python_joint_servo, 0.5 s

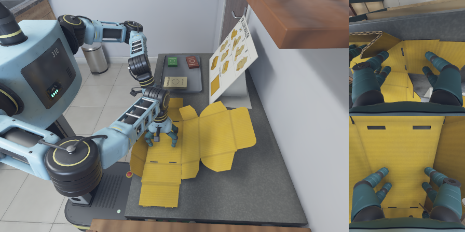R joints 82 20 -98 93 -98 80 71, 445 -26 877, 0 0 -100, -100 -5 0, 71, tips 19 -44 131, 19 43 131, -19 42 131, -19 -43 131. L joints 62 50 -78 128 -124 79 163, 415 105 903, 28 -17 -94, 8 98 -16, 72, tips 19 44 131, 19 -44 131, -19 -44 131, -19 44 131. Torso joints 705. Base. Camera 564 -476 1494, -10 69 -72, 99 11 -4
right.servo_j([1.439, 0.357, -1.707, 1.627, -1.706, 1.398, 1.240])
right.gripper.move(0.071)
right.move_thumb(0.019, -0.044, 0.131)
right.move_index(0.019, 0.043, 0.131)
right.move_middle(-0.019, 0.042, 0.131)
right.move_ring(-0.019, -0.043, 0.131)
left.servo_j([1.080, 0.878, -1.357, 2.228, -2.156, 1.379, 2.843])
left.gripper.move(0.072)
left.move_thumb(0.019, 0.044, 0.131)
left.move_index(0.019, -0.044, 0.131)
left.move_middle(-0.019, -0.044, 0.131)
left.move_ring(-0.019, 0.044, 0.131)
torso.move(0.705)
base.move(0.000, 0.000, 0.000)

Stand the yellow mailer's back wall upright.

right.servo_j([1.431, 0.357, -1.714, 1.624, -1.716, 1.386, 1.239])
right.move_index(0.019, 0.042, 0.131)
right.move_middle(-0.019, 0.043, 0.131)
right.move_ring(-0.019, -0.042, 0.131)
left.servo_j([1.174, 0.950, -1.263, 2.110, -1.883, 1.514, 2.680])
left.gripper.move(0.073)
left.move_index(0.019, -0.045, 0.132)
